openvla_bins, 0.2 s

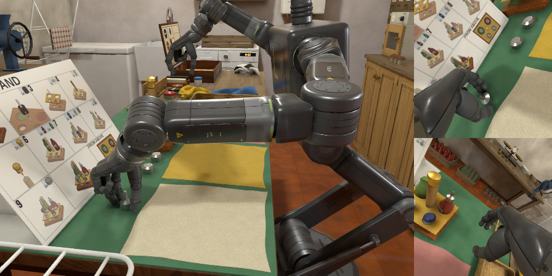R -85 -230 1137, 1 93 36, -99 -5 14, 46, tips 15 16 124, 24 77 126, 6 77 125, -10 40 66, -22 39 59. L -170 131 689, 0 93 36, 78 22 -58, 38, tips 15 -20 125, 23 -73 126, 6 -74 125, -10 -40 66, -21 -39 60. Base. Camera 385, 0 -93 -36

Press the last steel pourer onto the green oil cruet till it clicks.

128 128 128 128 128 128 122 128 128 128 128 128 128 128 128 128 128 128 128 128 128 128 128 128 128 128 128 128 74 128 126 128 128 130 128 128 130 128 128 128 128 128 128 128 128 128 128
